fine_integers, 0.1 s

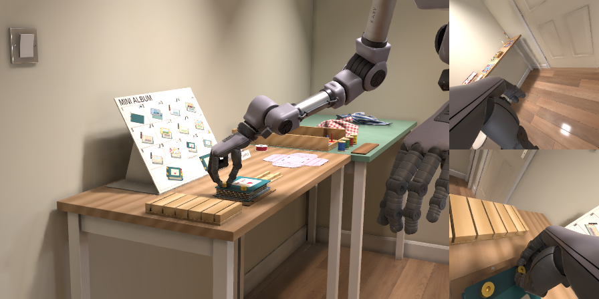R 373 -471 49, 5 -1 -100, 95 -32 5, 8, tips 15 34 124, 21 58 125, 5 56 125, -12 41 57, -27 39 53. L 592 425 239, 0 0 -100, -100 0 0, 96, tips 15 12 123, 26 -105 124, 5 -106 125, -16 -106 122, -40 -102 103. Base. Camera 1124 891 439, -47 -86 -19, -88 48 1
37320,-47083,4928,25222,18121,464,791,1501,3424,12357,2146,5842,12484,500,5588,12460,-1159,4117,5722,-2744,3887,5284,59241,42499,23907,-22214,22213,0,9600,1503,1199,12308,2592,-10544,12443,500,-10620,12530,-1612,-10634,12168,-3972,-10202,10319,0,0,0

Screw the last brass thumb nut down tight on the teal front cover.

37540,-47129,4929,28317,12428,394,0,1577,4157,12118,2153,5332,12319,500,5245,12307,-1155,4182,5586,-2735,3952,5144,59266,42489,23914,-22214,22214,0,9600,1500,1196,12309,2592,-10541,12444,500,-10617,12530,-1612,-10634,12168,-3972,-10201,10319,-2,-25,1
